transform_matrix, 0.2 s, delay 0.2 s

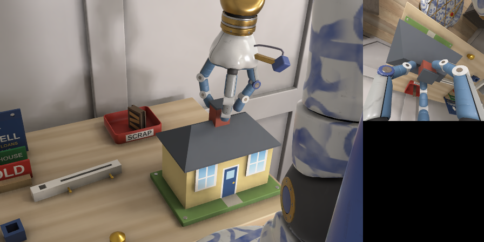R 406 -134 187, 1 7 -100, 16 99 7, 41, tips 0 -26 146, 24 14 146, -28 16 146. Camera -135 331 597, 70 -47 -53, -55 -84 2
matrix: -0.988 0.157 0.006 0.406 0.157 0.985 0.066 -0.134 0.004 0.066 -0.998 0.187; gripper: 0.041; thumb: 0.000 -0.026 0.146; index: 0.024 0.014 0.146; middle: -0.028 0.016 0.146

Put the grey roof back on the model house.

matrix: -0.988 0.157 0.006 0.405 0.157 0.985 0.066 -0.134 0.004 0.066 -0.998 0.205; gripper: 0.052; thumb: 0.000 -0.034 0.146; index: 0.029 0.017 0.146; middle: -0.030 0.017 0.147
